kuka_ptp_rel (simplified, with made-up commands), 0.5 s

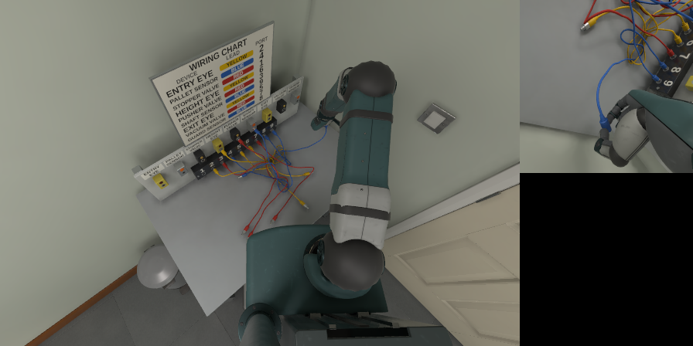R joints 10 61 86 7 -120, 691 -152 138, 52 -62 -58, 3 70 -72, 3, tips 17 33 106, 18 58 107, 7 45 63. Torso joints 859. Camera 5 172 941, 47 -1 -88, -2 -100 0

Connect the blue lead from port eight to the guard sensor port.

PTP_REL {A1 -4.67, A2 5.63, A3 -18.58, A4 21.08, A5 -27.16}
GRIP(0.0)
